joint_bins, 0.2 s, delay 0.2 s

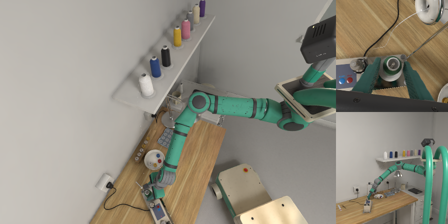R joints -57 96 -119 86 68 -47 -109, 46 773 91, 3 49 -87, 100 -6 0, 52. Camera -188 646 1187, 56 -13 -82, -32 -94 -7

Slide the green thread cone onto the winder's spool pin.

134 137 132 143 130 123 133 104
